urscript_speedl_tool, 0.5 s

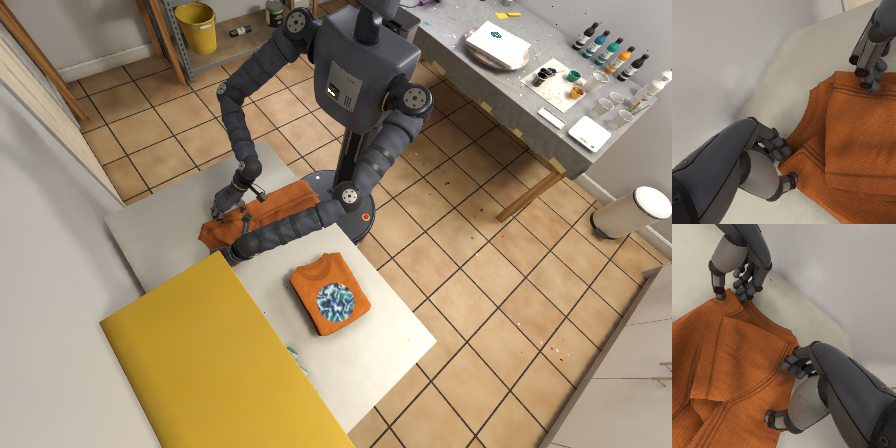R -245 1021 528, -1 100 -1, -81 -2 -59, 61, tips 15 9 124, 21 84 126, 4 85 125, -13 85 122, -28 87 110. L -238 1023 343, 1 100 0, 100 -1 7, 24, tips 15 -27 124, 21 -66 126, 4 -66 125, -12 -67 122, -27 -69 109. Base. Camera 1040, 12 89 45, 99 -13 0

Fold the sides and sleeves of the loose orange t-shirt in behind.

speedl(in_tool([0.001, 0.002, -0.051, 0.00, 0.00, -0.02]), a=5) # right
rq_move(184) # right
set_thumb([0.004, 0.034, 0.000]) # right
set_index([0.000, -0.032, -0.001]) # right
set_middle([-0.001, -0.032, 0.000]) # right
set_ring([0.000, -0.034, -0.001]) # right
set_little([0.000, -0.030, -0.001]) # right
speedl(in_tool([0.000, 0.000, 0.000, 0.00, 0.00, 0.00]), a=5) # left
rq_move(188) # left
set_thumb([0.000, 0.000, 0.000]) # left
set_index([0.000, -0.002, -0.003]) # left
set_middle([0.000, 0.000, 0.000]) # left
set_ring([0.000, 0.000, 0.000]) # left
set_little([0.000, 0.000, 0.000]) # left
set_base([0.000, 0.000, 0.000])
